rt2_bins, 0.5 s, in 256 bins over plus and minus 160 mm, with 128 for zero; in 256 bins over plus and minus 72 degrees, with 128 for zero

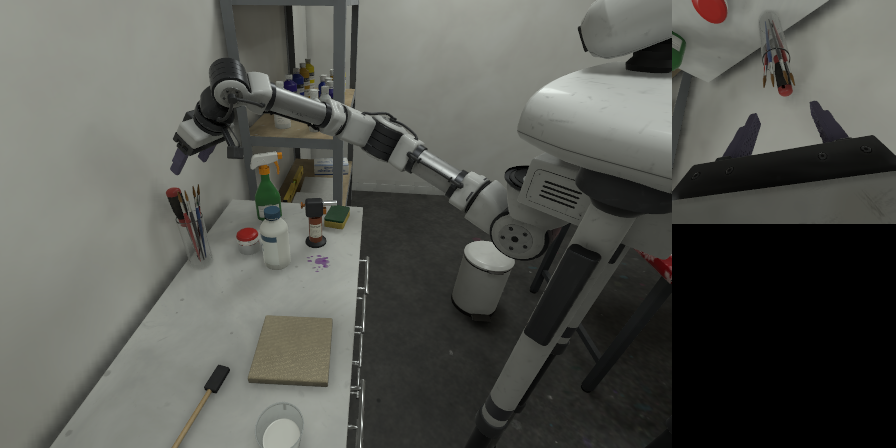R 787 460 1168, 55 30 -78, -45 89 2, 70. Camera 55 643 1463, 64 -53 -56, -63 -78 1

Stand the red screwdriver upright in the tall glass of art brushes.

0 122 122 138 131 125 129 92
